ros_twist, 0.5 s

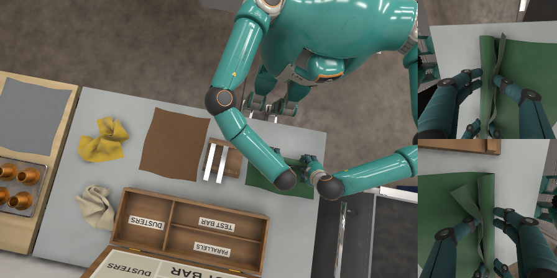R 451 -72 878, -35 0 -94, -94 0 35, 19, tips 0 -19 146, 12 18 147, -12 17 147. L 452 66 880, -34 0 -94, 94 0 -34, 18, tips 0 19 145, 12 -16 147, -12 -16 147. Base. Camera 577 -295 1804, -16 -3 -99, -20 98 0

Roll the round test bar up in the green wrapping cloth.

right_twist: {linear: {x: 0.021, y: 0.002, z: 0.001}, angular: {x: 0.01, y: 0.13, z: 0.00}}
right_gripper: {position: 0.022}
right_thumb: {thumb_x: 0.000, thumb_y: -0.011, thumb_z: 0.002}
right_index: {index_x: 0.000, index_y: 0.012, index_z: 0.002}
right_middle: {middle_x: 0.000, middle_y: 0.012, middle_z: 0.002}
left_twist: {linear: {x: 0.020, y: 0.000, z: 0.001}, angular: {x: 0.01, y: 0.12, z: 0.00}}
left_gripper: {position: 0.022}
left_thumb: {thumb_x: 0.000, thumb_y: 0.011, thumb_z: 0.004}
left_index: {index_x: 0.000, index_y: -0.014, index_z: 0.001}
left_middle: {middle_x: 0.000, middle_y: -0.012, middle_z: 0.002}
cmd_vel: {linear: {x: 0.000, y: 0.000}, angular: {z: 0.000}}
